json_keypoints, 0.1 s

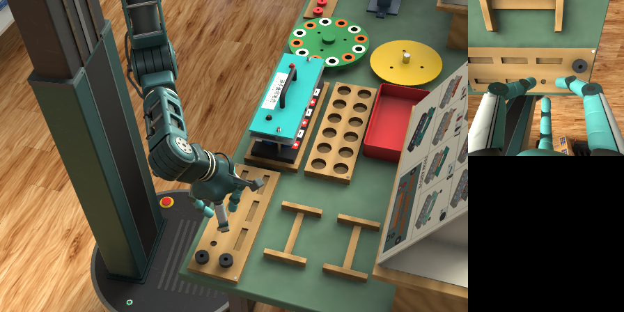R 285 -273 76, 6 0 -100, -59 -81 -4, 38, tips 0 -28 152, 24 14 152, -24 14 152. Base. Camera 563 -1014 1114, -21 64 -74, 97 22 -8
{"arm": {"points": [277.6, -273.0, 195.9, 302.5, -249.5, 77.2, 268.0, -296.5, 75.0], "thumb": [0.0, -27.7, 152.5], "index": [23.7, 13.7, 152.2], "middle": [-23.7, 13.7, 152.4]}, "base": [0.0, 0.0, 0.000]}

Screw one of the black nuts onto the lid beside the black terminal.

{"arm": {"points": [265.8, -318.2, 182.6, 286.4, -294.8, 63.0, 251.4, -341.9, 62.2], "index": [23.8, 13.7, 152.0], "middle": [-23.8, 14.0, 152.0]}}
